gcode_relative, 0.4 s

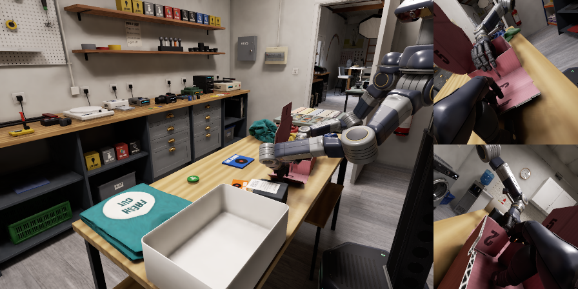R 451 48 842, 10 60 -79, 13 78 61, 71, tips 15 6 125, 21 92 125, 4 92 125, -12 92 121, -28 95 107. L 474 209 821, -17 -19 -97, 9 97 -21, 28, tips 16 -17 107, 16 -76 108, 6 -43 74, -10 -40 66, -21 -39 59. Base. Camera 384 1221 1336, 36 -87 -33, -93 -38 -1

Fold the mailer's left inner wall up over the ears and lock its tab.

T1 G91 G1 X0.0 Y0.0 Z0.0 A0.0 B0.0 C0.0 S85.6
T1 M100 (thumb) -0.1 -3.2 -0.4
T2 G91 G1 X-2.8 Y-23.7 Z6.6 A0.0 B0.0 C0.0 S21.0
T2 M100 (thumb) 0.9 -5.3 0.3
T2 M100 (index) 1.5 4.8 -0.1
